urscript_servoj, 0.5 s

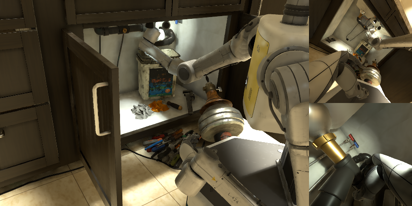R joints 39 28 37 58 -60 -61 137, 632 -824 420, 63 -68 -38, -73 -68 0, 65, tips 12 10 134, 25 92 135, 7 91 135, -11 43 71. L joints -20 21 -31 135 75 -61 17, 232 -32 233, -57 -79 -24, -81 59 -2, 71, tips 11 -7 134, 25 -94 135, 6 -95 135, -11 -95 131. Torso joints 224. Base. Camera 256 788 820, 18 -87 -47, -97 -23 4
servoj([0.6834, 0.4867, 0.6428, 1.0119, -1.0510, -1.0666, 2.3827]) # right
rq_move(94) # right
set_thumb([0.012, 0.010, 0.134]) # right
set_index([0.025, 0.092, 0.135]) # right
set_middle([0.007, 0.091, 0.135]) # right
set_ring([-0.011, 0.043, 0.071]) # right
servoj([-0.3439, 0.3677, -0.5418, 2.3617, 1.3131, -1.0648, 0.3053]) # left
rq_move(79) # left
set_thumb([0.011, -0.007, 0.134]) # left
set_index([0.025, -0.094, 0.135]) # left
set_middle([0.006, -0.095, 0.135]) # left
set_ring([-0.011, -0.095, 0.131]) # left
set_torso([0.224])
set_base([0.000, 0.000, 0.0000])

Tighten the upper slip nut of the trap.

servoj([0.7309, 0.5030, 0.6222, 0.9076, -1.1413, -1.1443, 2.5034]) # right
set_middle([0.007, 0.092, 0.135]) # right
set_ring([-0.011, 0.043, 0.072]) # right
set_base([0.000, 0.000, -0.0001])
